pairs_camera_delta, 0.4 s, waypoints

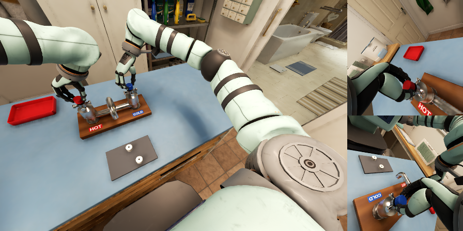R -181 -125 471, -9 61 79, -60 60 -53, 19, tips 13 24 104, 20 56 105, 5 56 105. L -338 -60 407, -9 61 79, 99 -5 16, 19, tips 13 -23 104, 20 -53 105, 6 -55 105. Base. Camera 465, 8 -60 -79

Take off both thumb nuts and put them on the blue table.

R: position x=+1 y=-1 z=-2 rotation rx=+0.9 ry=-4.0 rz=-5.2 grip=-15 thumb thumb_x=+0 thumb_y=+12 thumb_z=-3 index index_x=-1 index_y=-7 index_z=-2 middle middle_x=+0 middle_y=-7 middle_z=-2 | L: position x=+2 y=-2 z=-3 rotation rx=+0.9 ry=-4.0 rz=-5.1 grip=-15 thumb thumb_x=+1 thumb_y=-15 thumb_z=-4 index index_x=-1 index_y=+8 index_z=-2 middle middle_x=-1 middle_y=+7 middle_z=-2 | base forward=+0 left=+0 turn_left=+0.0
